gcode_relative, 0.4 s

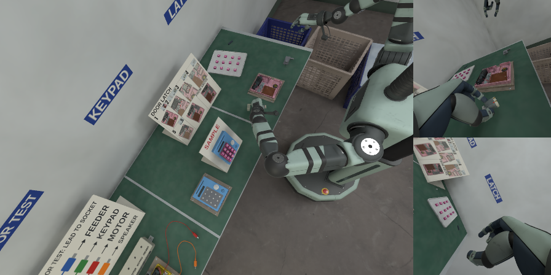R 495 -350 234, 49 -15 -86, 86 21 46, 20, tips 12 16 104, 13 62 106, 5 36 62, -9 34 55. L 497 51 64, -15 -33 -93, -64 75 -16, 6, tips 13 -26 104, 13 -53 105, 5 -37 53, -8 -36 47. Base. Camera 321 608 1093, 33 -24 -91, -86 -48 -19

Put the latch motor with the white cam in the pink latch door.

T1 G91 G1 X0.0 Y0.0 Z0.0 A0.0 B0.0 C0.0 S20.2
T2 G91 G1 X23.0 Y-65.5 Z20.7 A-2.9 B-8.4 C20.3 S0.0
